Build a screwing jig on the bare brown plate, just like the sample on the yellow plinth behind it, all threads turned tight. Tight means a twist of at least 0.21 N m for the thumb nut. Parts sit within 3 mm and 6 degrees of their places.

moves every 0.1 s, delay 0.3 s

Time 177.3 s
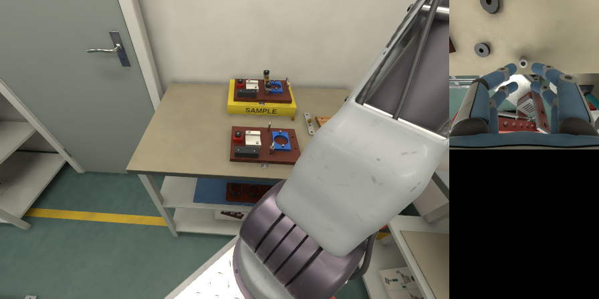C547 R600622341500600500600500494023t518481646i518520646m482519647r482481646e561480307

R499516499
R500514500
R500509500
R500504500
hold
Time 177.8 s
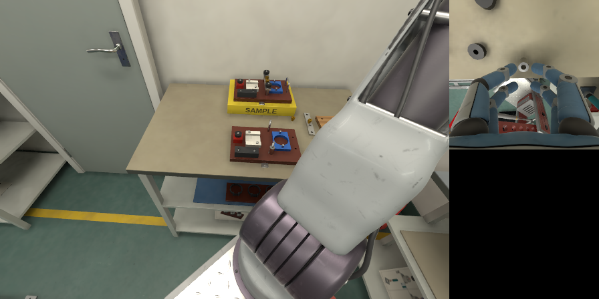C547 R600628340500600500600500494023t518481646i518520646m482519647r482481646e565483310

hold
Rt500501500i500499500m500498500r500501500
Rt500505500i500495500m500495500r500504500
Rm500495500
Rt500505500i500495500m500495500r500504500
Rt500505500i500495500m500495500r500504500
Rt500499500i500501500r500504500
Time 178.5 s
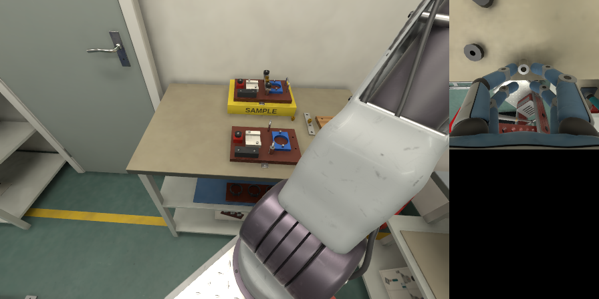C547 R600629340500600500600500494016t518485647i518517646m482515647r482483646e566483311

Rt500501499i500499499m500499499r500502500
Rt500505498i500493498m500495498r500504499
Rt500509497i500488496m500491496r500508497
hold
Ri500489496
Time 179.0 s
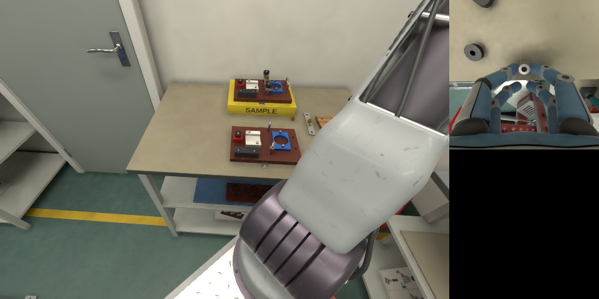C547 R600629340500600500600500494014t518486647i518516647m482510646r482488646e566483311

R500499500
R500498500
R500495500
R499493500
R497491502
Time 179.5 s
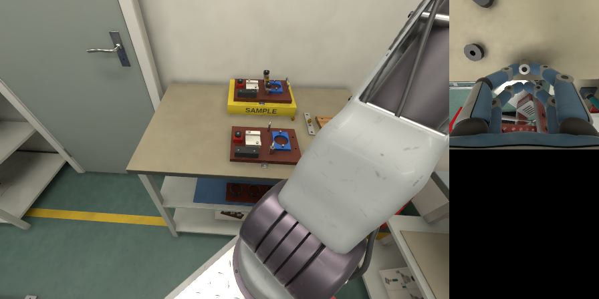C547 R600629340500600500600500494012t518487646i518515647m482505644r482492645e565483310

R493489505
R486487511
R478484517
R468482526
R461480532
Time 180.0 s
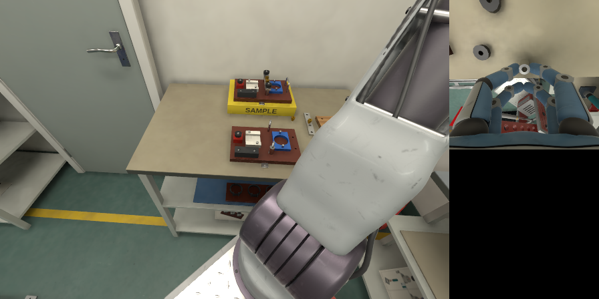C547 R597624342500600500600500494012t518487646i518515647m482505644r482492645e561480309

R456481535
R455483536
R454485536
R454485536
R454486536
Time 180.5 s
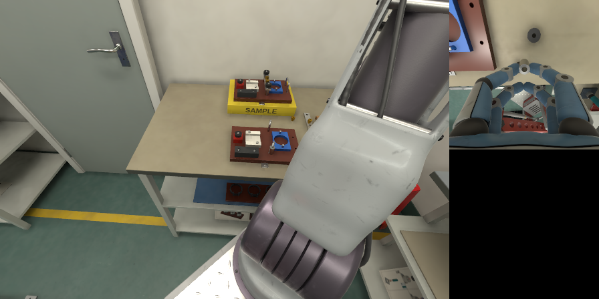C547 R579615358501600500600499494012t518487646i518515647m482505644r482492645e547476310

R454488537
R453489537
R454491536501501501500
R460495531
R468498526
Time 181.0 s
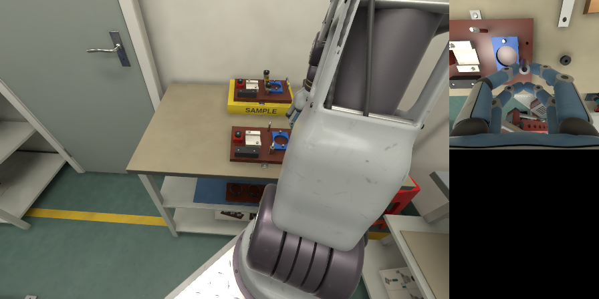C547 R555608376501600500600499494012t518487646i518515647m482505644r482492645e535476315

R478501518
R486503511
R493504505
R497503503
hold
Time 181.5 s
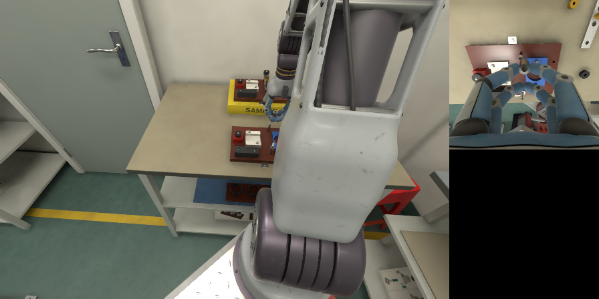C547 R541608387501600500600499493012t518487646i518515647m482505644r482492645e530478321

hold
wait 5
R500502500
R501504500
R501506500
R500506499
